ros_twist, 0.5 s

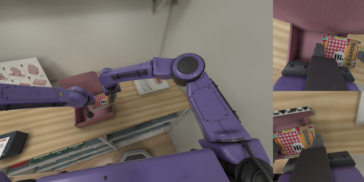R 507 88 930, 17 3 -98, 24 -97 2, 0. L 468 239 933, 42 12 -90, 25 -97 -1, 0. Base. Head -8 52. Camera 125 -10 1447, 61 -8 -79, -14 -99 0

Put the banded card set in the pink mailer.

right_twist: {linear: {x: -0.032, y: 0.118, z: -0.001}, angular: {x: 0.00, y: 0.00, z: 0.04}}
right_gripper: {position: 0.000}
left_twist: {linear: {x: -0.036, y: 0.115, z: -0.001}, angular: {x: 0.00, y: 0.00, z: 0.03}}
left_gripper: {position: 0.000}
cmd_vel: {linear: {x: 0.000, y: 0.000}, angular: {z: 0.000}}
head: {pan: 0.00, tilt: 0.00}
